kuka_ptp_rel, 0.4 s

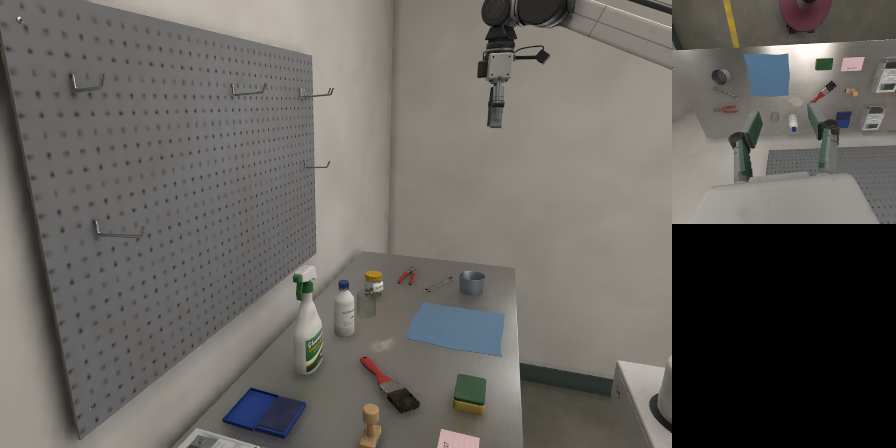R joints 27 4 64 0 90 -34, 475 -222 1452, 0 1 -100, -13 99 1, 68. Torso joints 301. Camera 448 927 1500, 34 -90 -26, -94 -35 -1

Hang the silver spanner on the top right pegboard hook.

PTP_REL {A1 4.81, A2 4.45, A3 10.67, A4 -0.15, A5 0.01, A6 -16.02}
GRIP(46.3)
